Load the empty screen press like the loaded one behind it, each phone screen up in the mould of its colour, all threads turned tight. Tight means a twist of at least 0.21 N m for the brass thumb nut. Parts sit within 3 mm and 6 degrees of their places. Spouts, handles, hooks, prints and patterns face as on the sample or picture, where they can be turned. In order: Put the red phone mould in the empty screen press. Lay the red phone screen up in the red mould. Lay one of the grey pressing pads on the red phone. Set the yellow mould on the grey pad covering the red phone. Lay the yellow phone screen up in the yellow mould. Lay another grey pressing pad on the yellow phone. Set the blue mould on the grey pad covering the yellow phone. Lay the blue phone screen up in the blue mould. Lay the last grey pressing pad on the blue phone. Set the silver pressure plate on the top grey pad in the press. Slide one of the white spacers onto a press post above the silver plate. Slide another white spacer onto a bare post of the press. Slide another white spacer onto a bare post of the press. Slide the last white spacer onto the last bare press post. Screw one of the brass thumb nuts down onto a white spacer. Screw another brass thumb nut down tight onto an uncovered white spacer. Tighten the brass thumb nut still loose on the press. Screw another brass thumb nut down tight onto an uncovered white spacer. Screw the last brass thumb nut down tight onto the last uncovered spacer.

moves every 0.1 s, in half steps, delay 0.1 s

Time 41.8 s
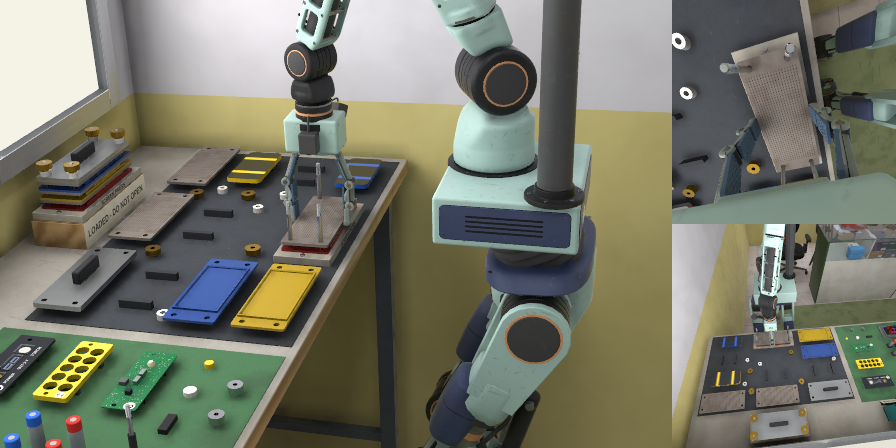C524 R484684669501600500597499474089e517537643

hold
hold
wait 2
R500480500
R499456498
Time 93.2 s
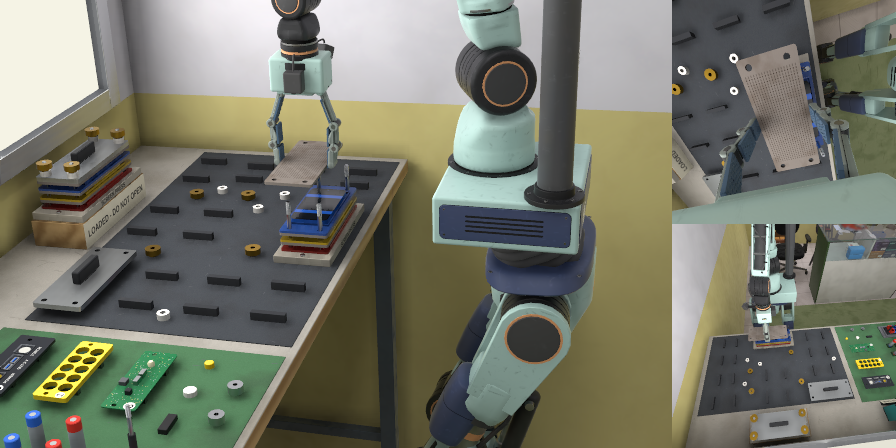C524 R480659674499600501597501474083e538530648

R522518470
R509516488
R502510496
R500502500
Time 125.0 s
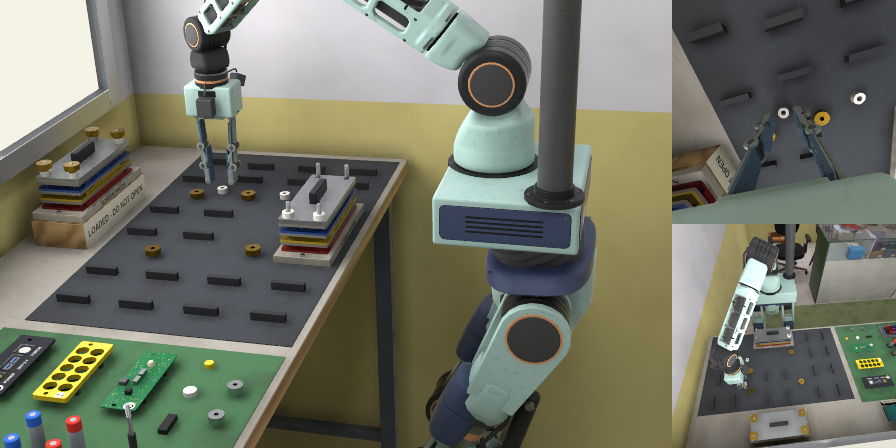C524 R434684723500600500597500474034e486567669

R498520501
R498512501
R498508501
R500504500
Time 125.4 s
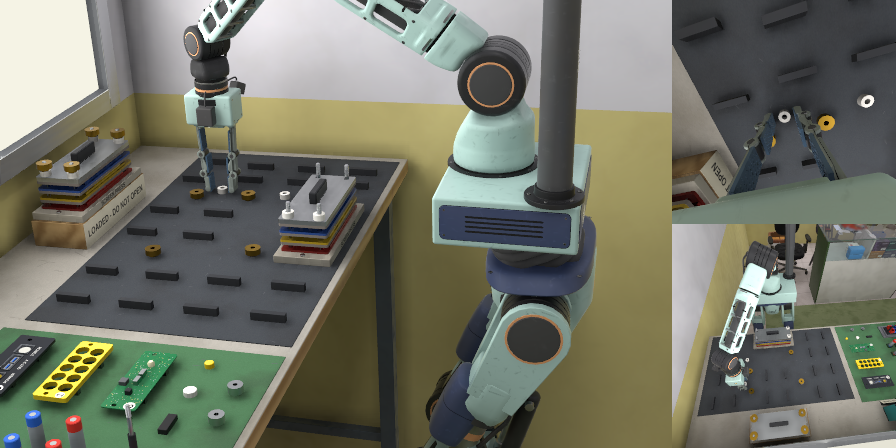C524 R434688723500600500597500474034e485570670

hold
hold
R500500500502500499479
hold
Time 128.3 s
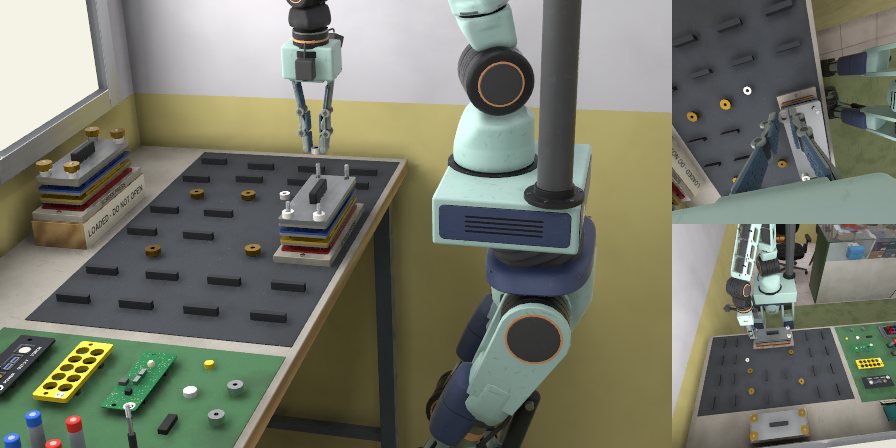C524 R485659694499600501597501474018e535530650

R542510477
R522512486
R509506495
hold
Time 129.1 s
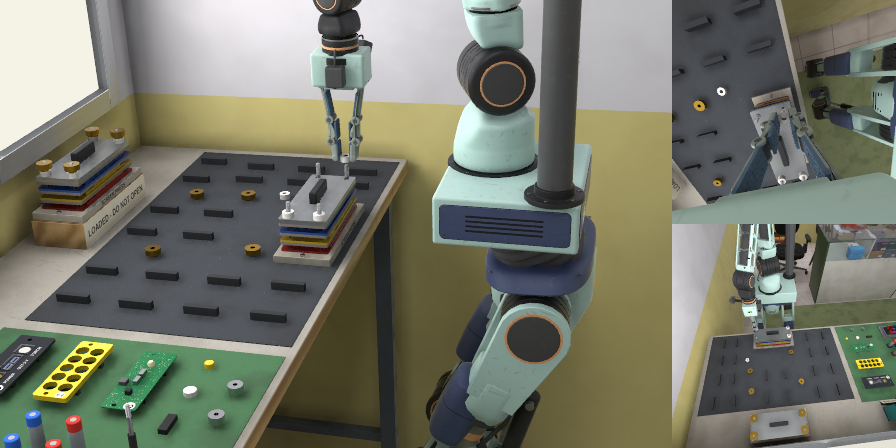C524 R496662688500600500597500474018e545529651

R500526500
R498528501
R500526500
R500518500
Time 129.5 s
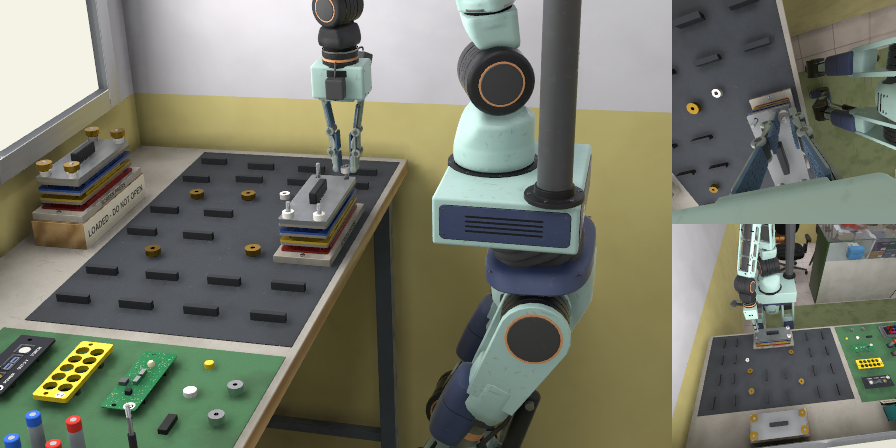C524 R496667688500600500596500474018e538530650

R500510500
R500504500
R500502500
hold
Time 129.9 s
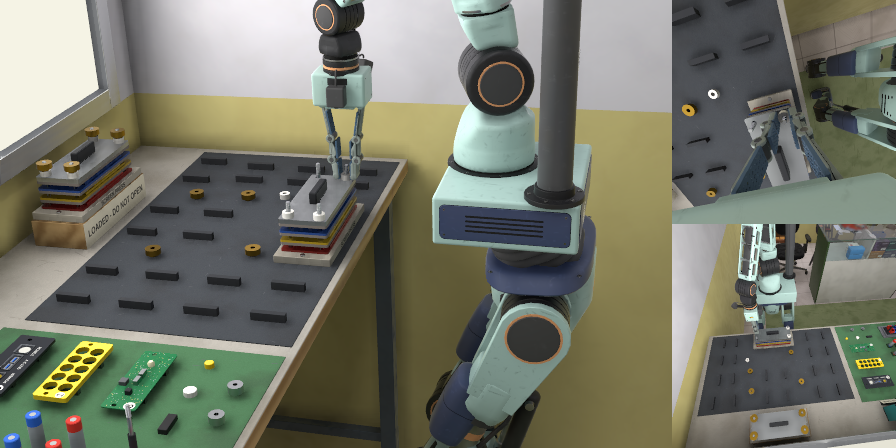C524 R496670688500600500597500474018e535530651

hold
R500502500500500500516
hold
hold
hold
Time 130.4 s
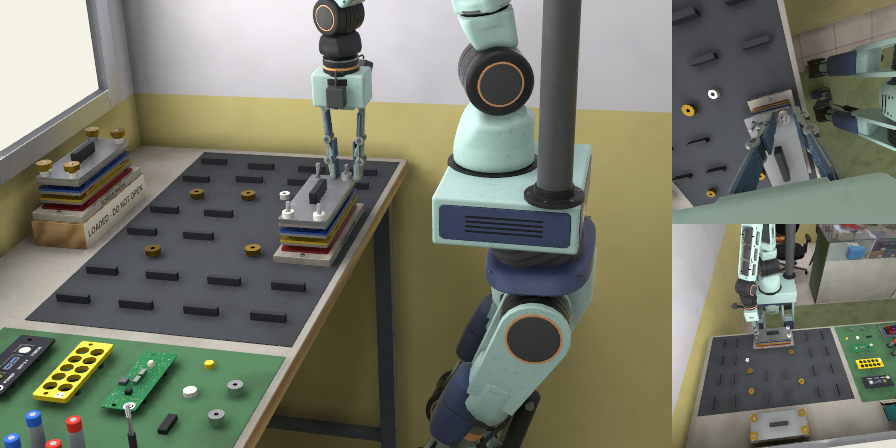C524 R496670688500600500597500474034e535530651

hold
hold
R500478500
R498452501
R495428503
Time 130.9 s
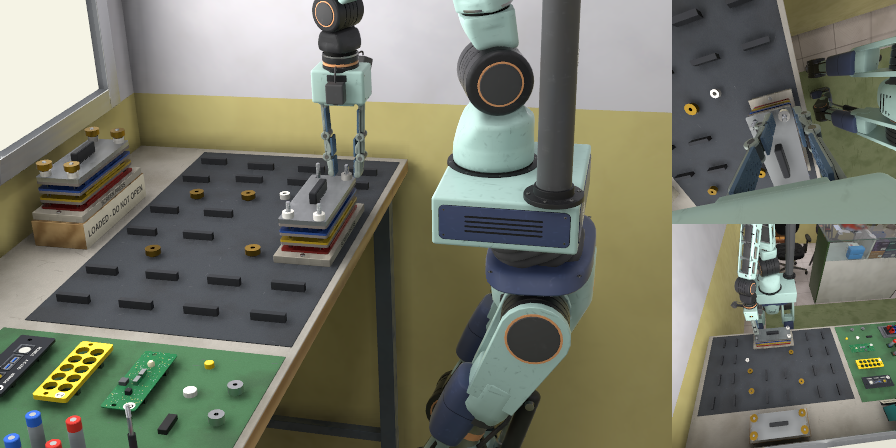C524 R496667688500600500597500474034e537530651

R486420511
R462456533
R436502553
R421534563
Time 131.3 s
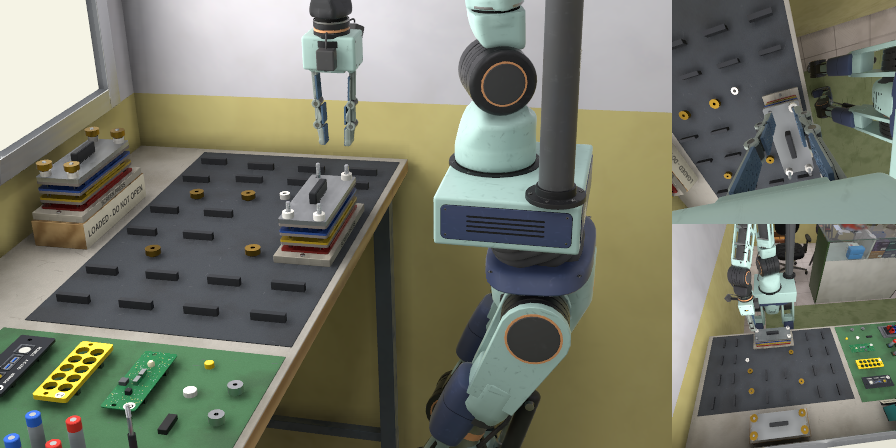C524 R490655692500600500597501474034e547528651

R422546564e365540510
R427552561e379548520
R433558555e398552530
R444568546e413554535
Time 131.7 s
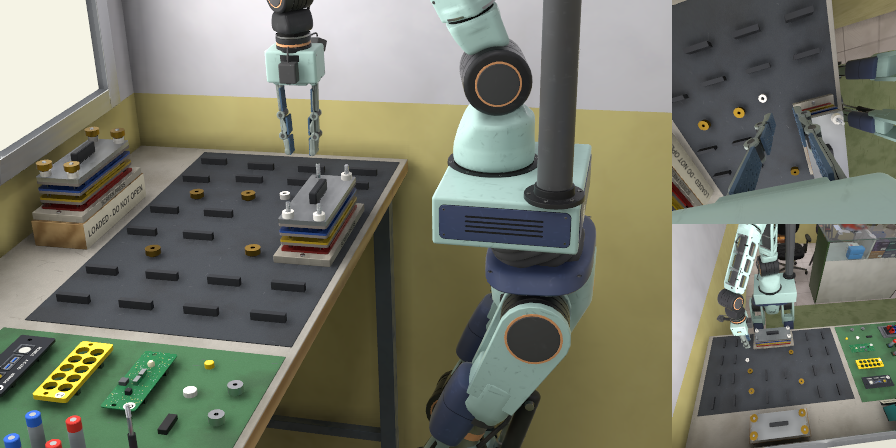C524 R474665706501600500597499474034e519537653

R458572535
R475564520
R489548509
R497528502
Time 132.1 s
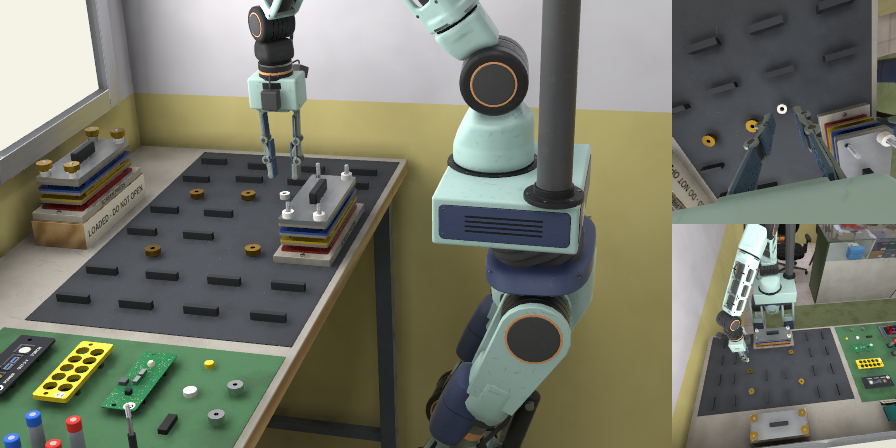C524 R466679712501600500597499474034e503547660

R498516501
R500510500
R500506500
hold
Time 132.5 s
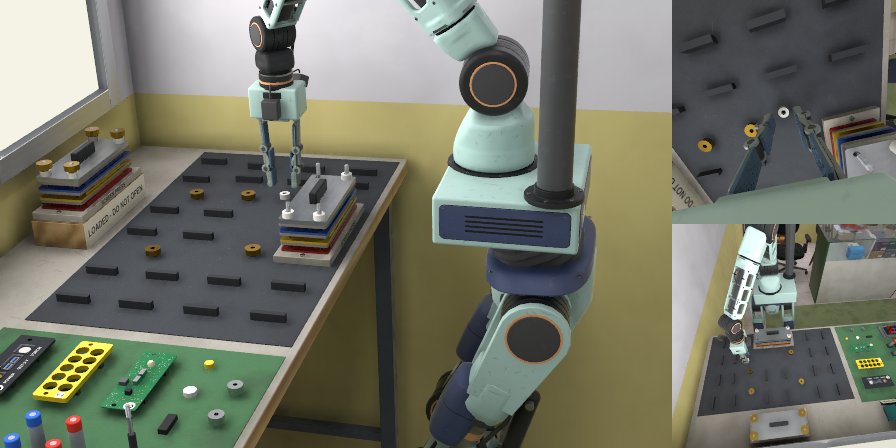C524 R466683712500600500597500474034e501549662

hold
hold
R500512500
R500524500
R498526501
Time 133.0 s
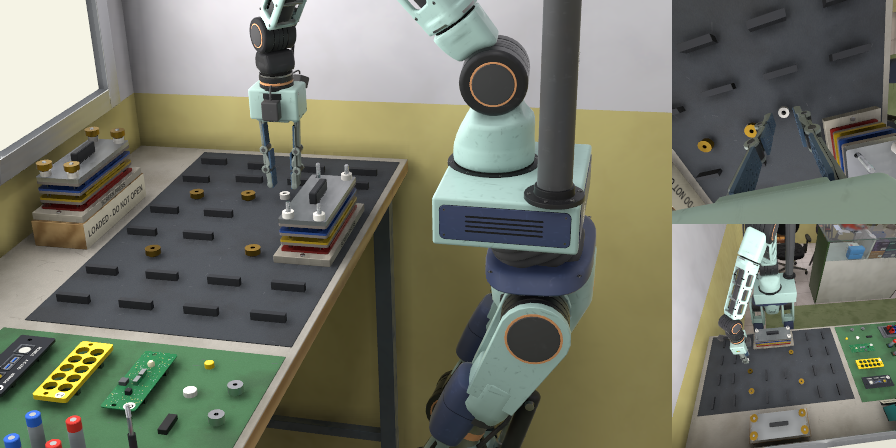C524 R466684712500600500597500474034e500550662

R501520502
R501512502
R500506500
hold
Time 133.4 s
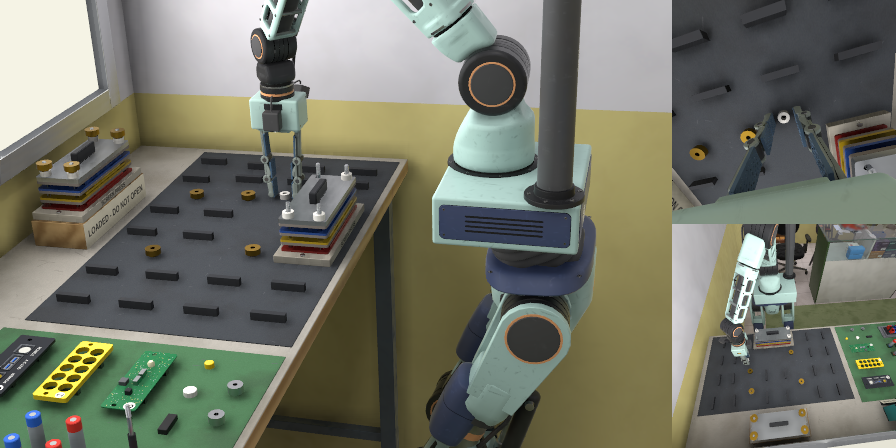C524 R466688712500600500597500474034e498552664

R500502500
R500502500500500500479
hold
hold
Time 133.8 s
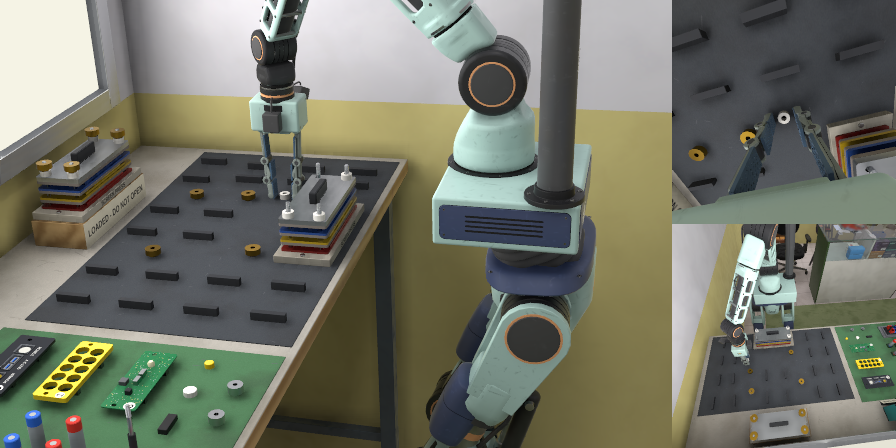C524 R465689712500600500597500474034e498552664

hold
hold
hold
R500500500500500500493
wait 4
R500478500
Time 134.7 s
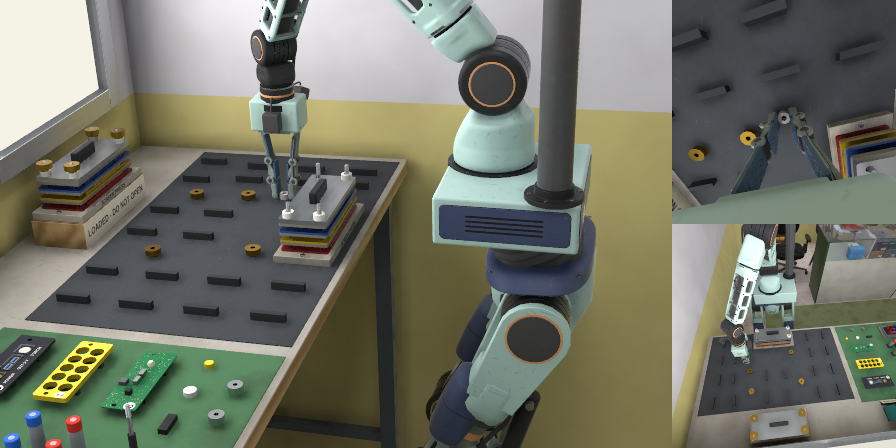C524 R465689712500600500597500474019e498552664

R502452499e520478479
R503424493e535464469
R510408487e552454466
R524404474e568448461
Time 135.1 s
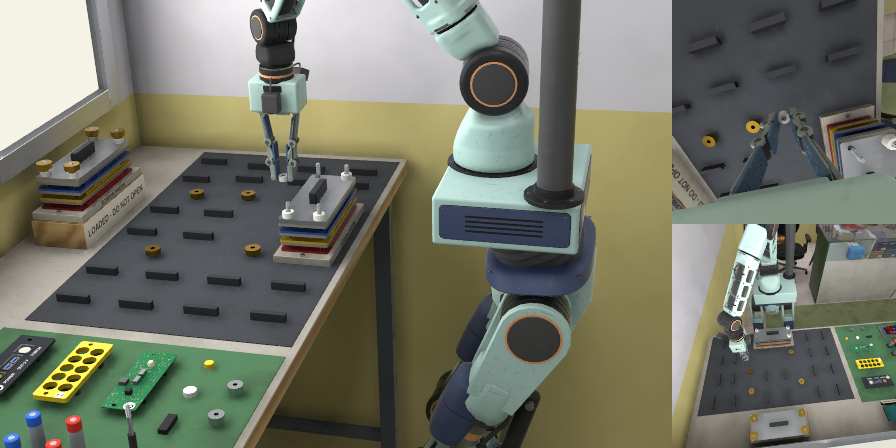C524 R466676711499600501597501474019e502547660

R537414456e578448459
R549434439
R558456429
R555482433
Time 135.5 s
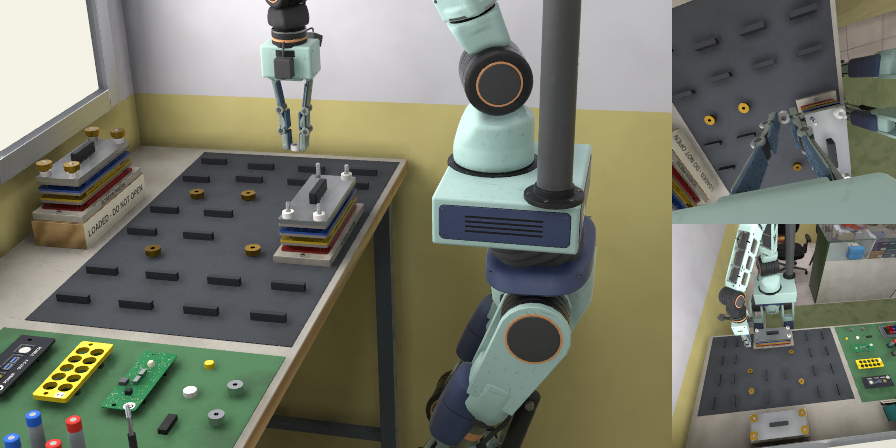C524 R473661703499600501597501474019e520536652

R545504447
R527516467
R510518487
R501512497
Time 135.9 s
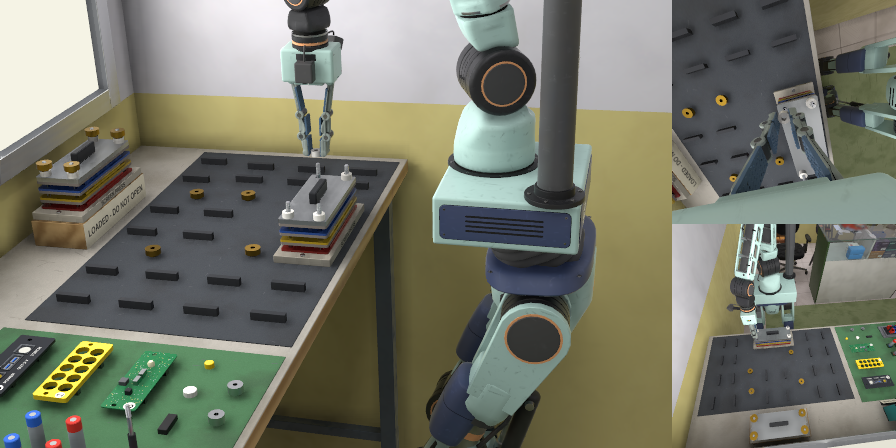C524 R483660691500600501597500474019e533531649

hold
hold
hold
R500508500
R502516499
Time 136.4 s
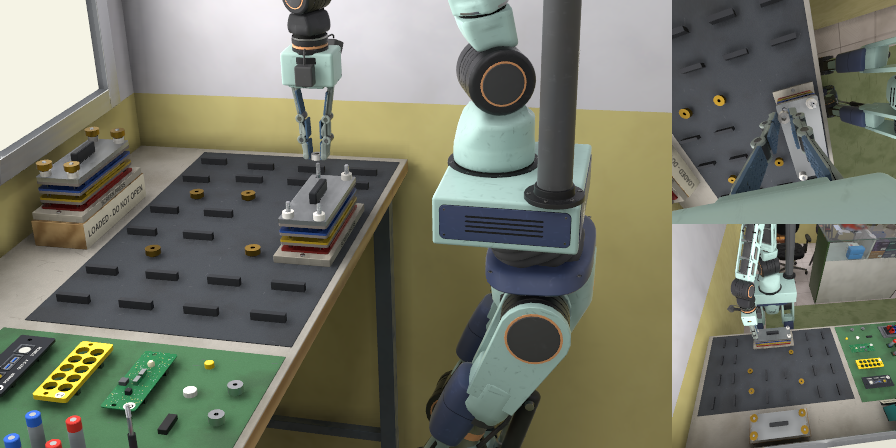C524 R483661691500600500597500474019e532531649

R500524500
R500526500
R500528500
R500526500
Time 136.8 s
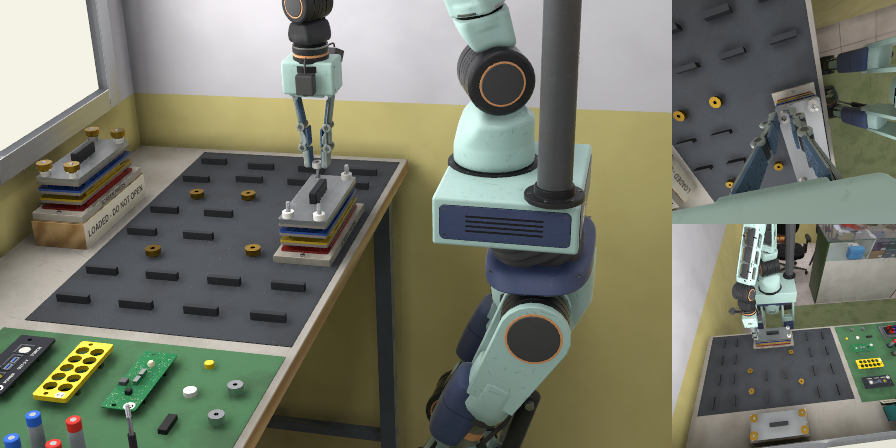C524 R483666691500600500597500474019e528533649

R500518500
R500510500
hold
R500502500
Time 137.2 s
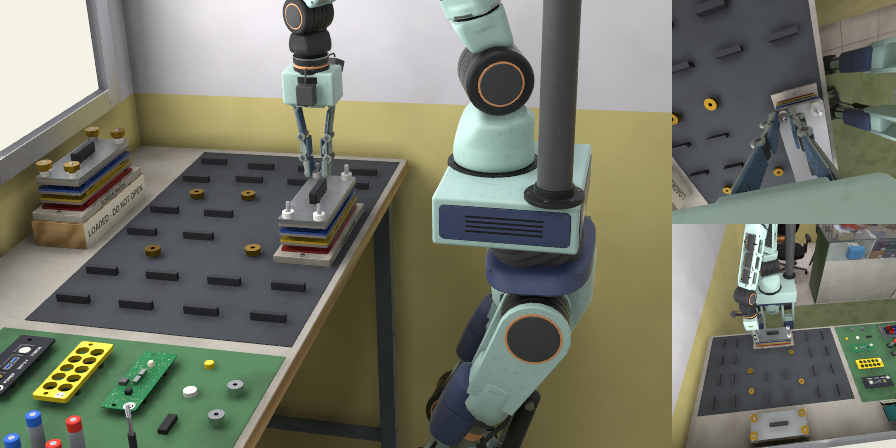C524 R483670691500600500597500474019e524534650

R500500500500500500504
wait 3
R500500500500500500515
hold
hold
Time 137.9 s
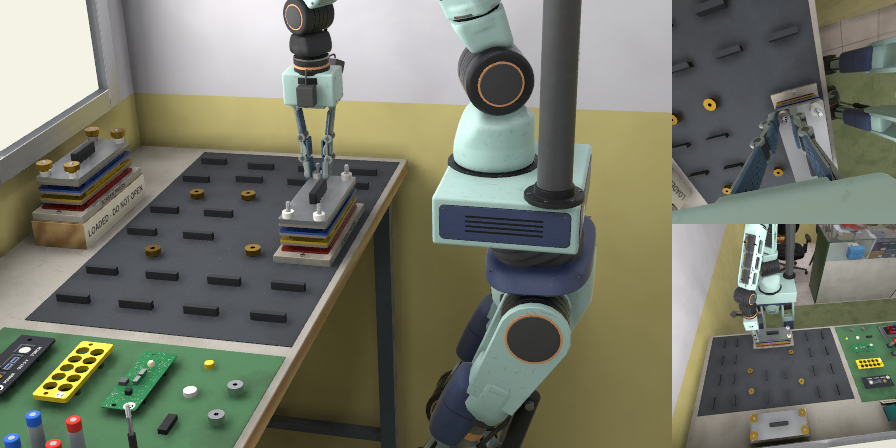C524 R483670691500600500597500474025e524534650

hold
hold
hold
R500480500
R500456500
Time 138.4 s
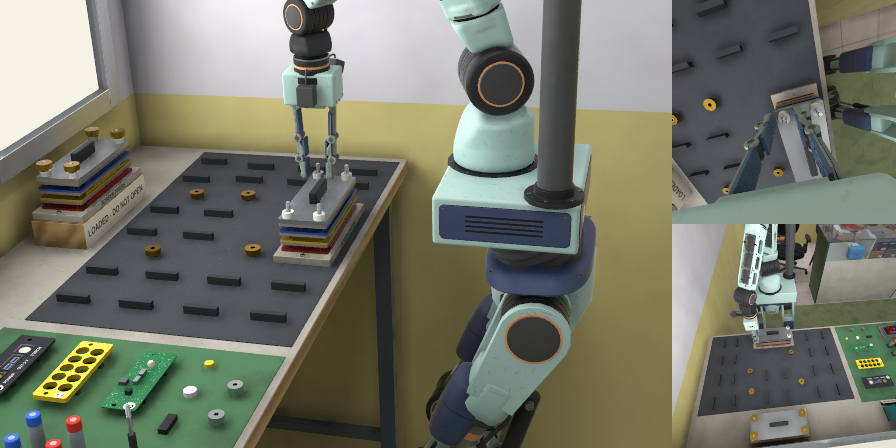C524 R483670691500600500597500474034e524534650

R498428497
R491416489
R473430463
R453458435499500498504
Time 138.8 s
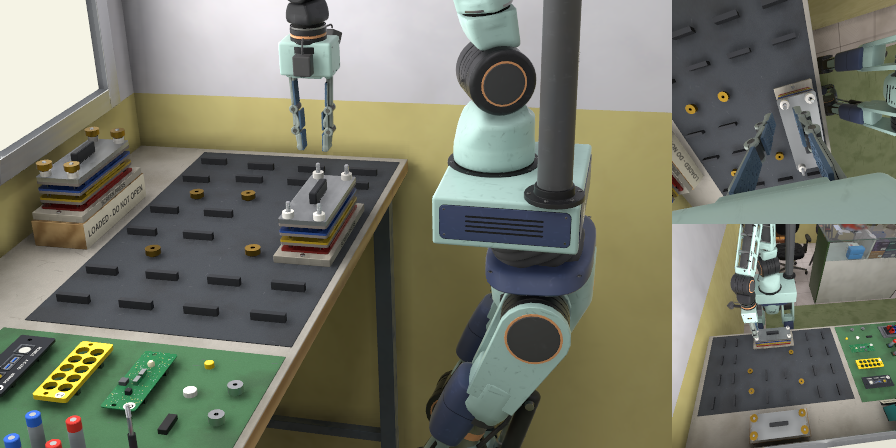C524 R482656690499600501597501474034e537530649

R441484419
R439498416
R441504416e471508471
R441506416e466510467
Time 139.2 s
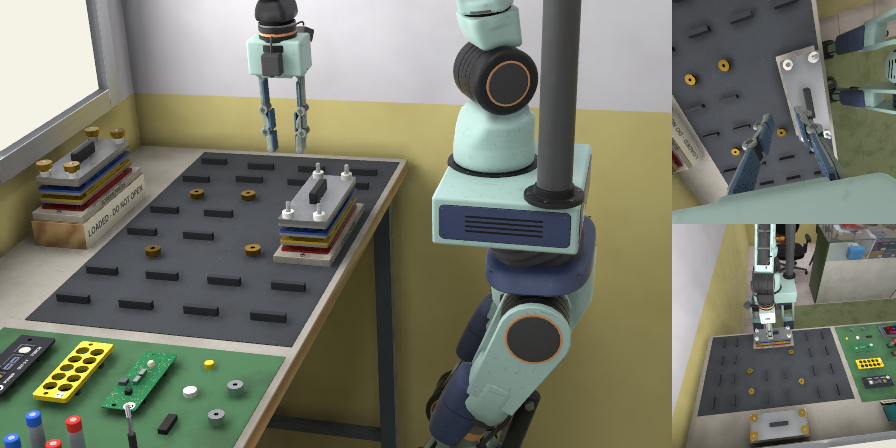C524 R469651672501600501597500474038e537530646

R440518417e457514465
R444536424
R457562442
R470584459
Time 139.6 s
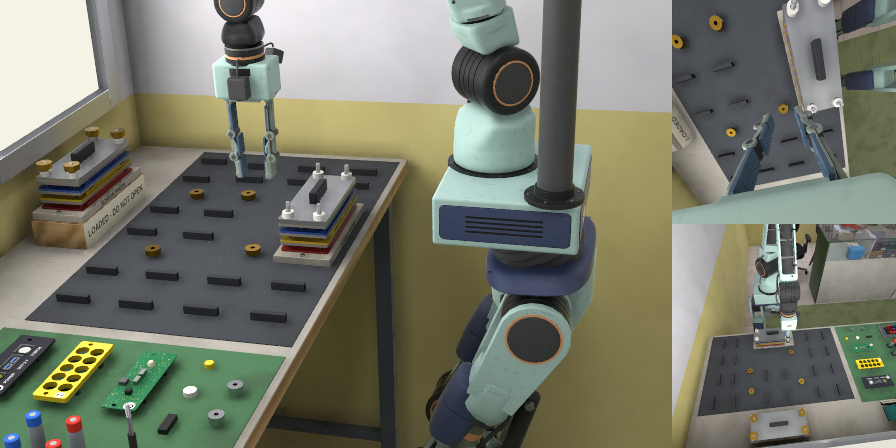C524 R457657654501600501597499474038e527533638

R486592481
R497586495
R501566502
R501544502
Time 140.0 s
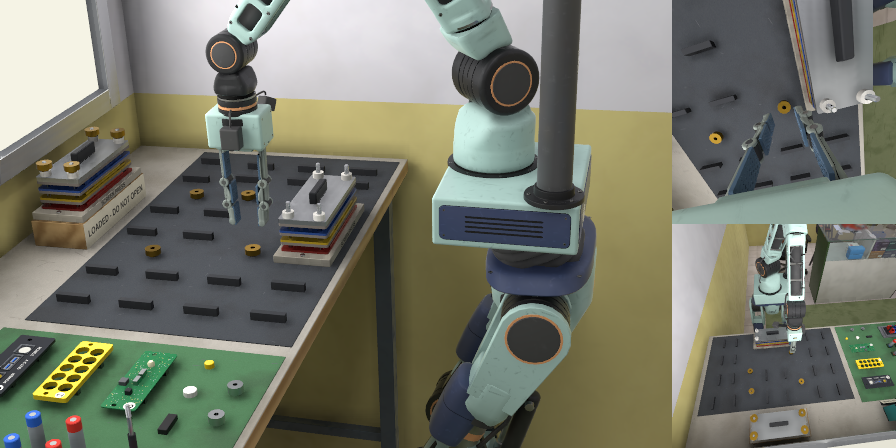C524 R454676650501600500597499474038e512541633

R500526500
R500516500
R500508500
R501504502
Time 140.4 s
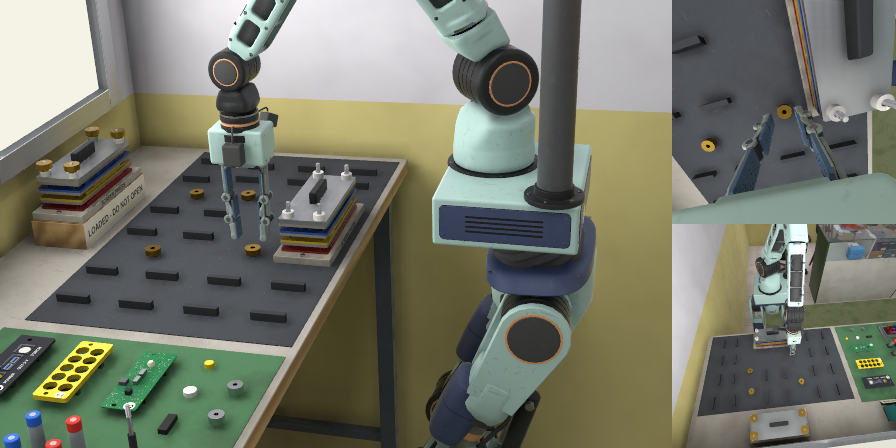C524 R454681650501600500596500474038e508543634

hold
hold
hold
R500516500e490508492
R502530499
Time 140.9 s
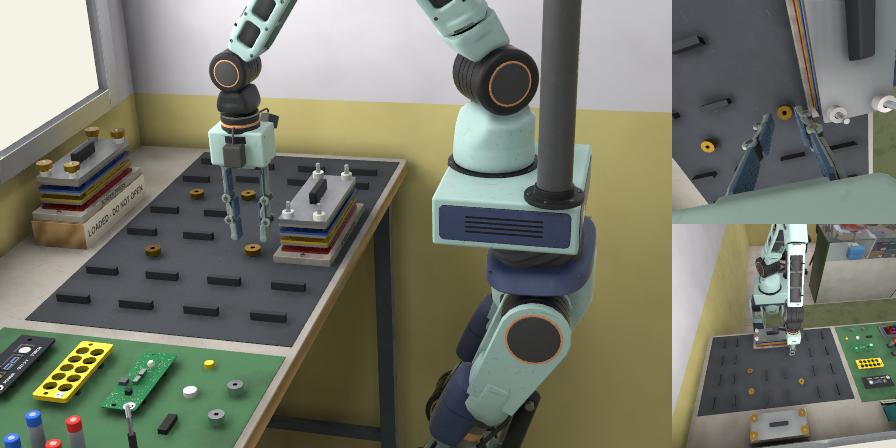C524 R454681651500600500597500474038e508544634

R502530499
R501522502
R501516502
R500508500
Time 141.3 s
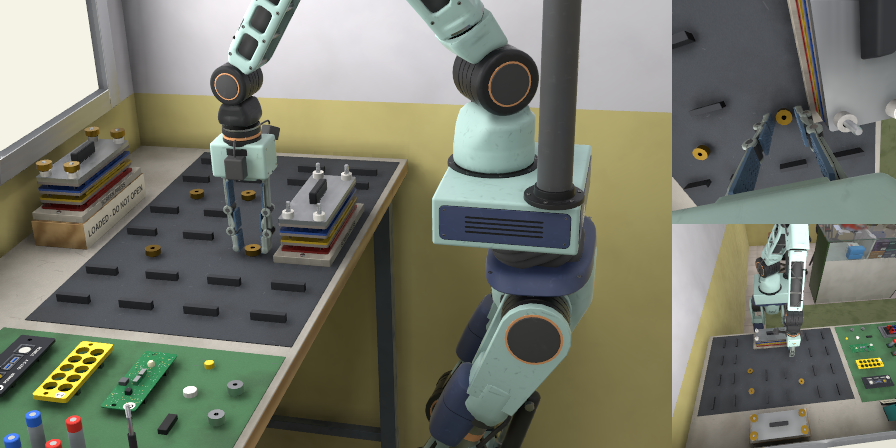C524 R455687651500600500597500474038e504547633

R500502500
hold
R500502500500498500479
hold
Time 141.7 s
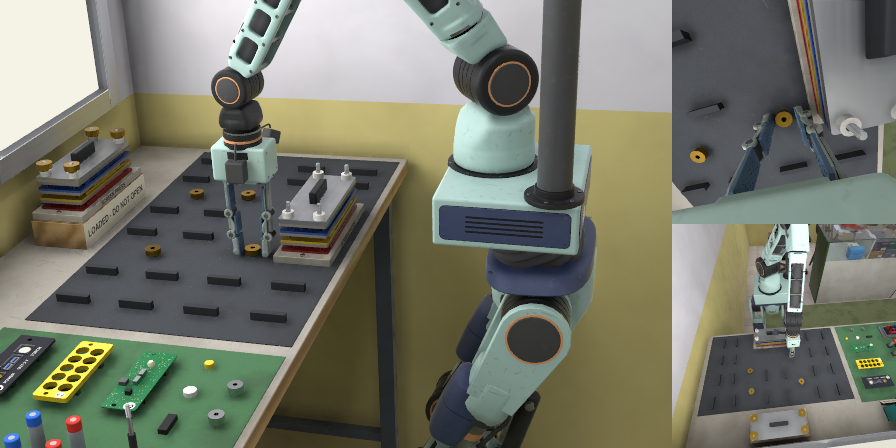C524 R455688651500600500596500474038e503547633

R500500500
hold
hold
hold
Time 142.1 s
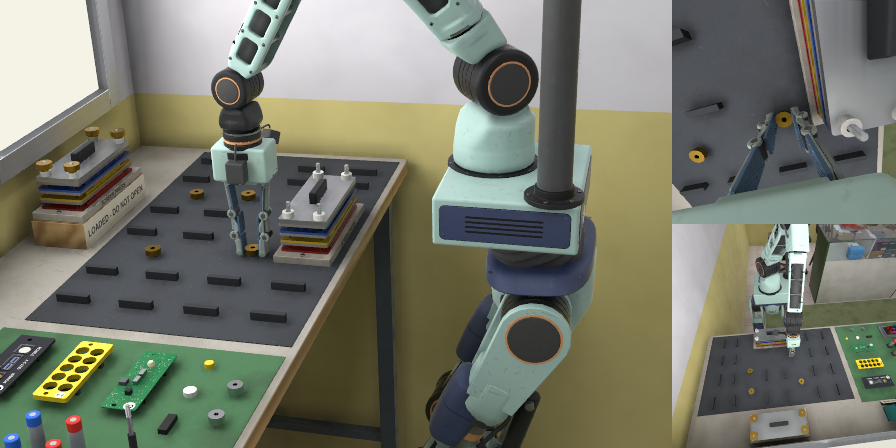C524 R455689651500600500597500475027e503547633

R500480500
R500456500
R500428500
R502410499
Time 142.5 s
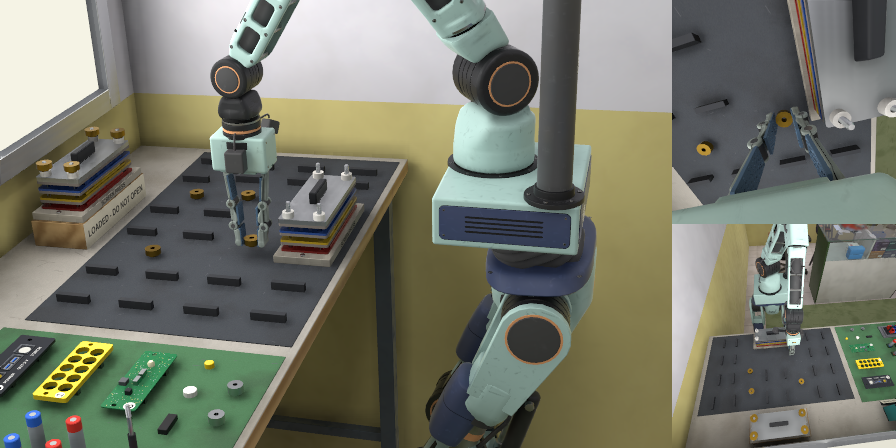C524 R455682651500600500597500475026e506545633

R511402498500502500500
R521402496
R548420490
R572446484
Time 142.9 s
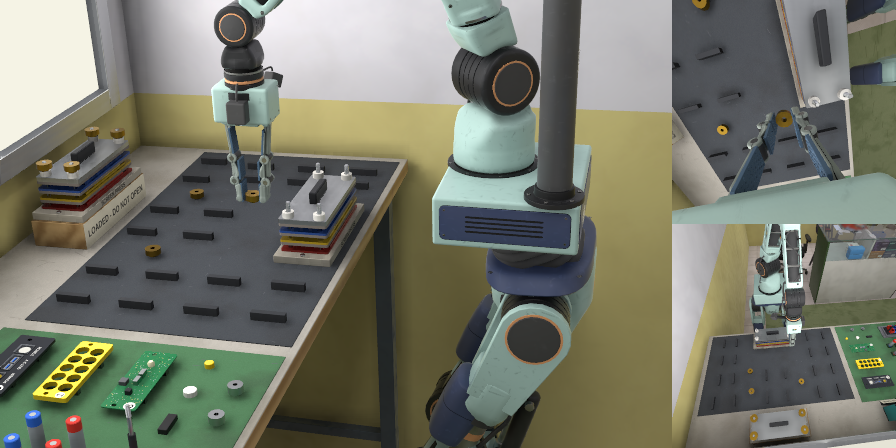C524 R458661650499600500597501474026e522536636

R588476479
R592502478
R578516482
R563520487
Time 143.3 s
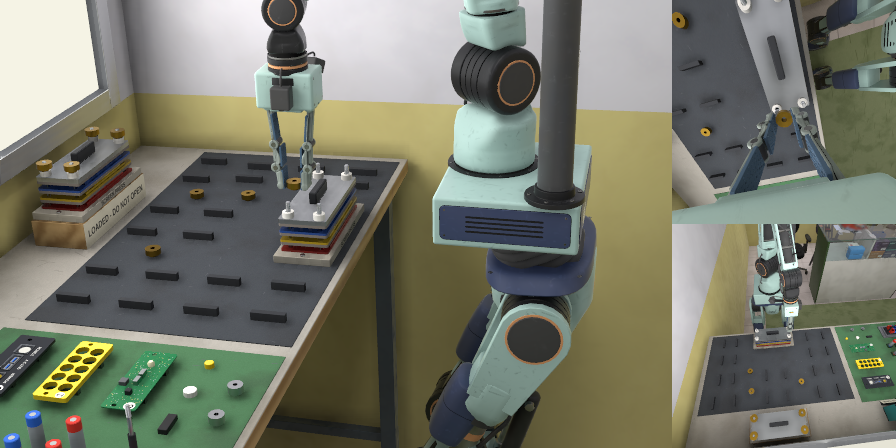C524 R475657646499600500597501474026e542529643

R539518490
R517514494
R506508499
hold
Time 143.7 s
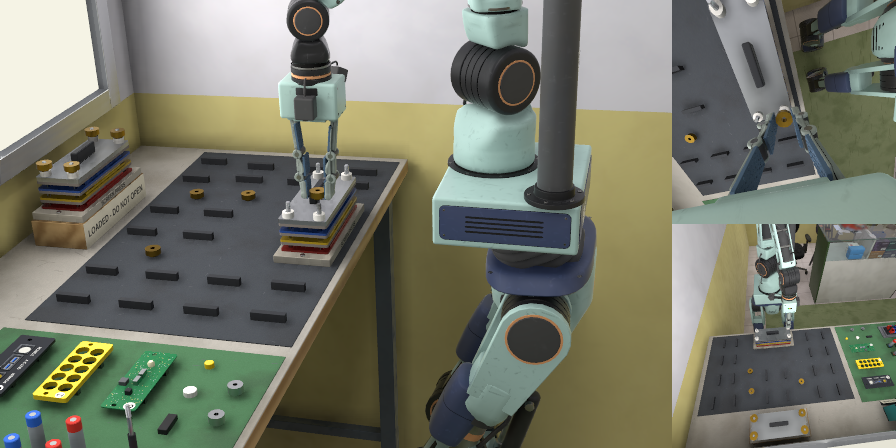C524 R485661644500600500597500474026e547528645

R500500500
hold
R500502500
R500508500
R498514501
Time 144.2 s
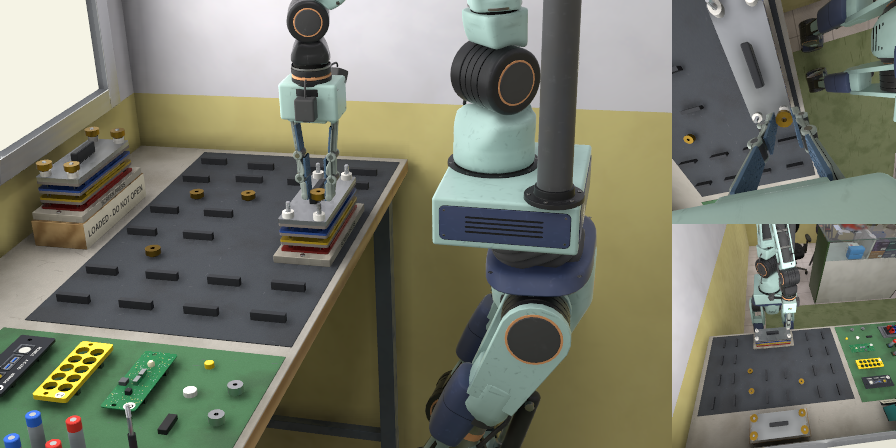C524 R485661644500600500597500474026e546529645

R498518501
R500520500
R500520500
R502516499
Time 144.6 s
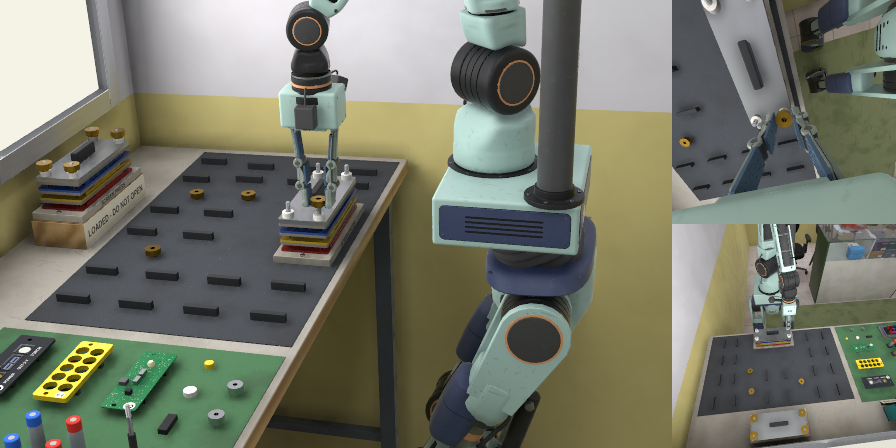C524 R484665644500600500597500474026e543529643

hold
R500502500
hold
hold
R500502500500518500500
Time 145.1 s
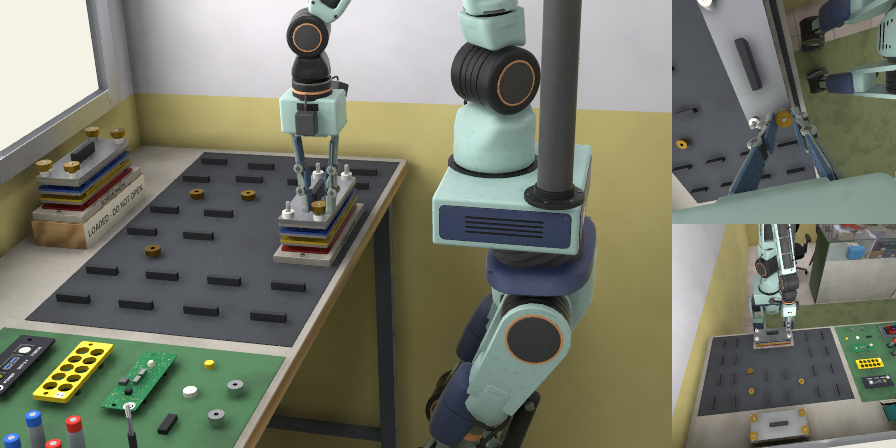C524 R485667644500600500597500474026e541529642

R500502500500540500500
R500502500500570500500e498500489
R500502500500596500500
R500502500500606500500
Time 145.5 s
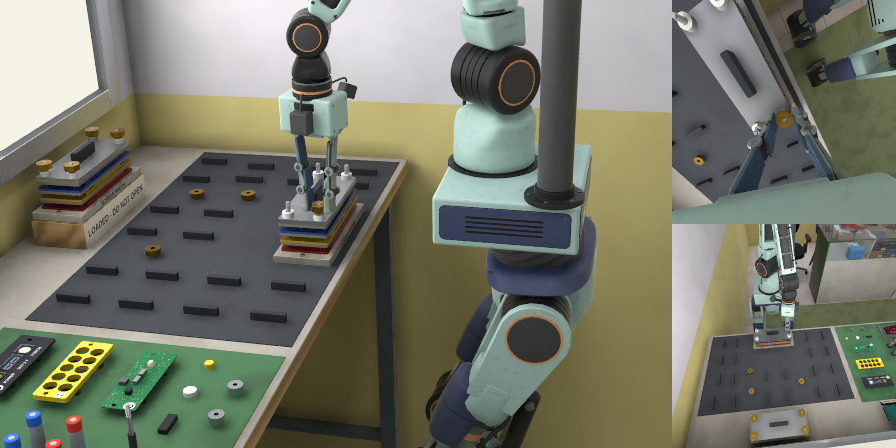C524 R485667644500600500589500454026e541529641

R500502500500610500500
R498502501500610500500
R498502501500608500500
R498502501501610502500
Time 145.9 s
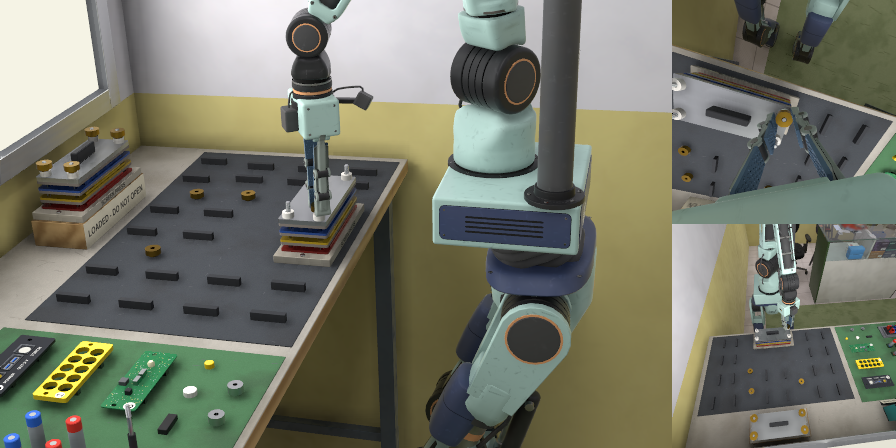C524 R485667644500600500520500402026e541530640

R498502501501610502500
R499502503500612500500e499500487
R499502503498610501500
R499502503500610500500
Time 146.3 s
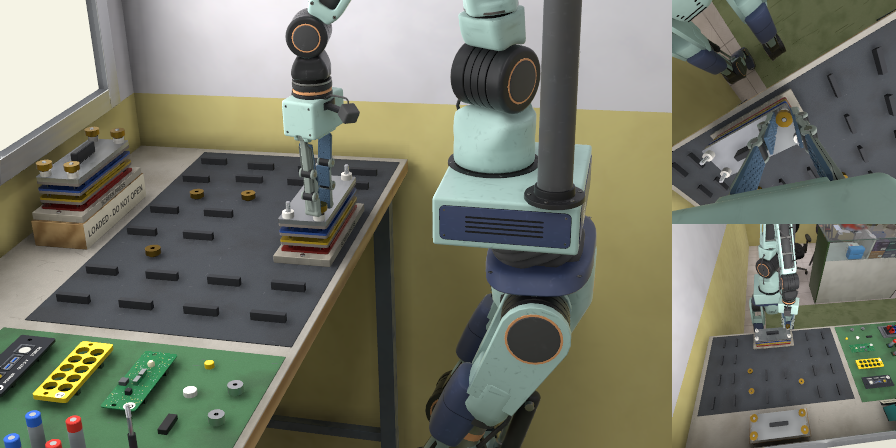C524 R485667644500600500441500419026e541530638

R499502503500612500500
R499500503500610500500
R499500503500612500500e498502478
R501500502502610499500
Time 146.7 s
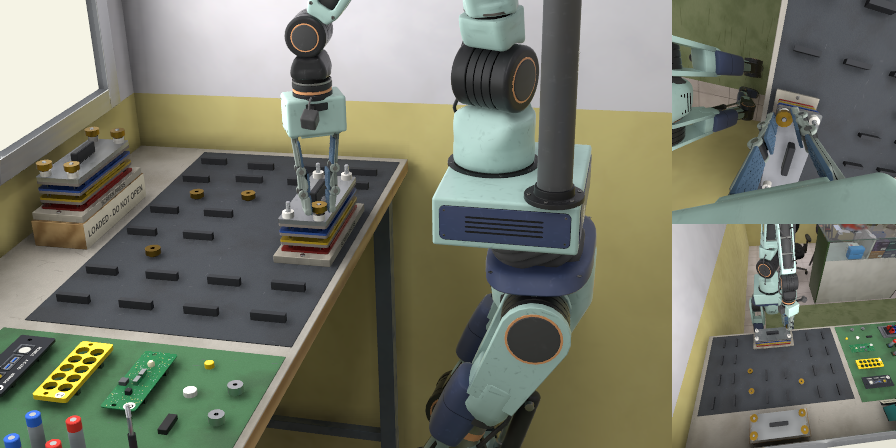C524 R484667644500600499401500488026e541530636

R501500502502610499500
R501500502500610500500
R502500503500612500500
R502500503502610499500e498510454
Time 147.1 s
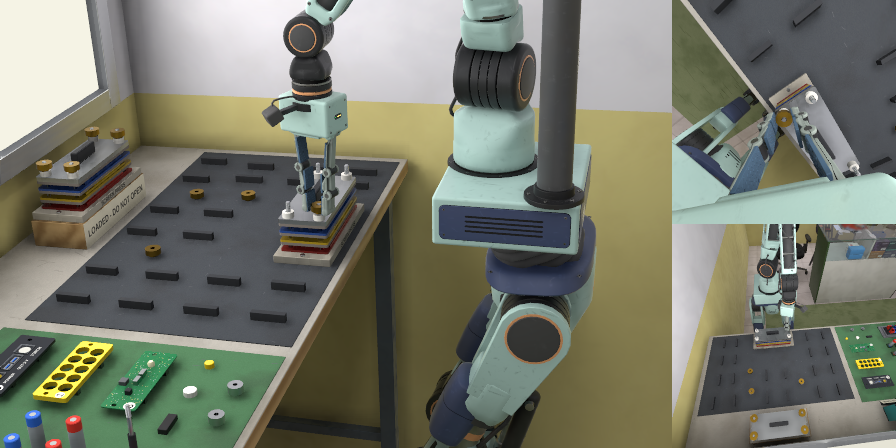C524 R484667644500600499424500565026e540530631

R502500503502606499500
R501500502500582500500
R501500502500556500510
R501500502502524499509
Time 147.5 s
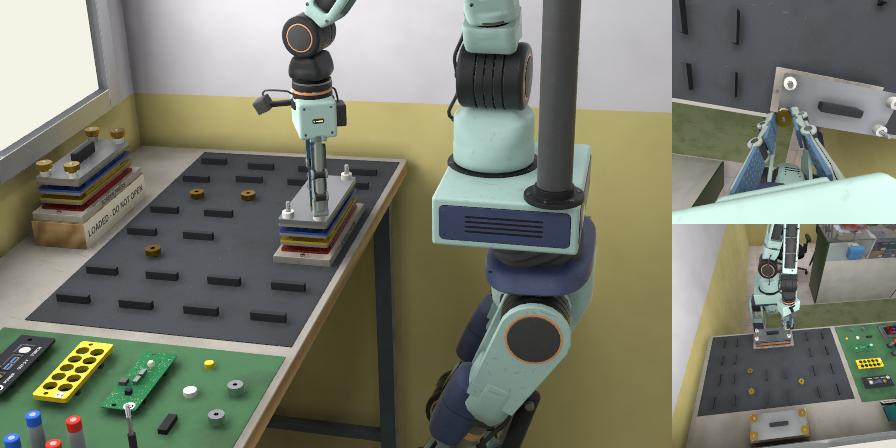C524 R484667644499600500488500599026e540533622

R501500502502502499500
R500500500500476500500
R500500500500452500500
R500500500500424500500
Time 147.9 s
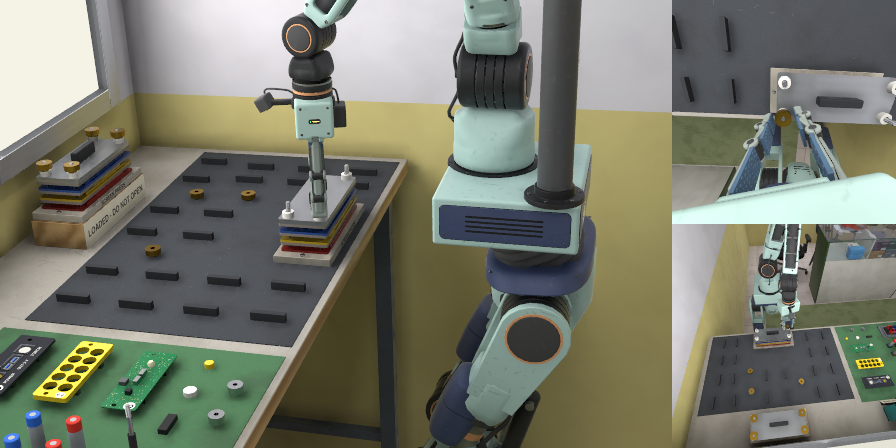C524 R484667644500600500491500600035e540533621

R500500500500400500500
R500500500500394500500
R500500500500392500500
R500500500500390500500
